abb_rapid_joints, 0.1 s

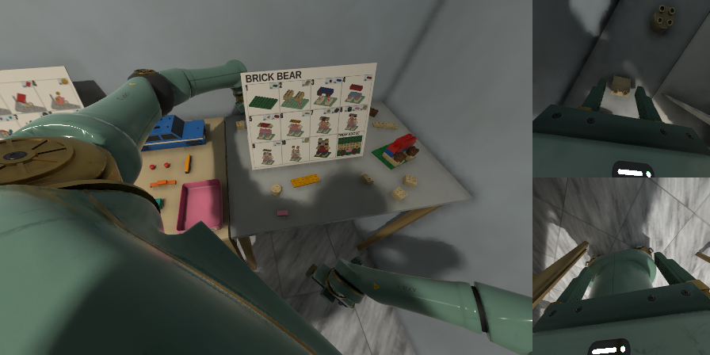R joints 80 11 -133 100 -143 61 -86, 321 -69 587, 0 0 -100, 0 -100 0, 110. L joints 82 55 -82 52 115 -68 -10, 636 498 789, 33 -13 -93, -36 -93 0, 51. Torso joints 241. Base. Head 40 54. Camera 164 47 1265, 44 37 -81, 64 -77 0
T_ROB_R: MoveAbsJ [80.5,11.0,-133.1,99.9,-143.2,60.8,-85.8], vmax, fine, tool0;
T_ROB_R: g_MoveTo 110.0;
T_ROB_L: MoveAbsJ [82.5,54.6,-82.3,51.7,114.8,-67.6,-10.0], vmax, fine, tool0;
T_ROB_L: g_MoveTo 51.4;
Set_torso [241.2];
Set_base [0.0,0.0,0.0];
Set_head [40.1,54.5];

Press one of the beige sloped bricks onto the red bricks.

T_ROB_L: MoveAbsJ [81.6,54.1,-82.1,50.8,114.7,-66.8,-10.9], vmax, fine, tool0;
Set_head [40.0,54.5];
